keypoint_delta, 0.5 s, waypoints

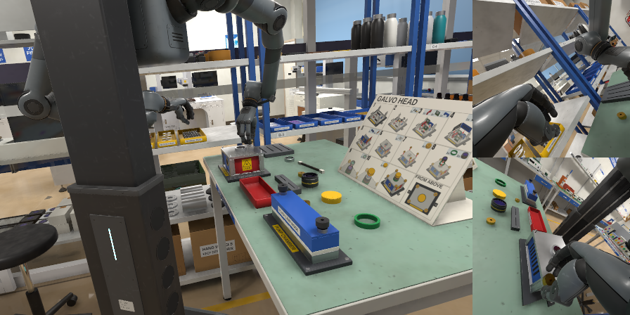R 35 268 1190, 0 100 0, -45 1 -89, 27, tips 16 25 124, 26 69 124, 6 69 124, -13 40 67. L -218 170 1245, 28 82 50, -37 57 -73, 12, tips 16 -32 123, 25 -61 124, 6 -61 125, -13 -40 67. Base. Camera 377, -2 28 96, 100 8 0

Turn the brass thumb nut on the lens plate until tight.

R500501500495499492501499508t500505500i500496501m500496501r500500499 L500500500t500500500i500500500m500500500r500500500 B500500500
